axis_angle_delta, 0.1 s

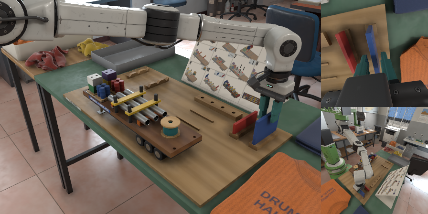R 809 -473 109, 0 0 -100, -31 -95 0, 28. Base. Camera -16 -607 606, 73 46 -51, 52 -85 -2

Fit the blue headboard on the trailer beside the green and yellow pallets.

position: 0.0 0.0 0.0; rotation: 0.13 -0.85 -0.51 0.1; gripper: 0.2
base: 0.0 0.0 0.0
